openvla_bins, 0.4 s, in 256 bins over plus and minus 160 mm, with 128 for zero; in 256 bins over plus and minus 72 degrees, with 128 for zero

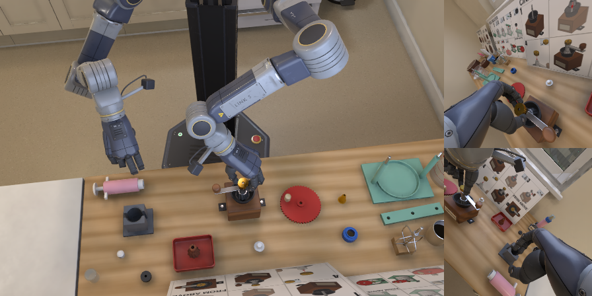R -224 29 1079, 2 52 86, 32 81 -49, 33, tips 15 23 124, 24 70 125, 7 70 125, -10 40 66, -21 39 60. L 55 91 1096, 2 52 85, -93 -31 21, 20, tips 16 -29 124, 24 -65 125, 6 -64 125, -9 -40 63, -21 -39 56. Base. Camera 1929, -2 -52 -85

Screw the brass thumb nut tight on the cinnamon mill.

128 128 128 128 128 128 86 128 128 128 128 128 128 128 128 128 128 128 128 128 128 128 129 128 128 130 169 196 14 128 127 128 128 129 128 128 129 128 127 128 126 128 128 126 128 128 128
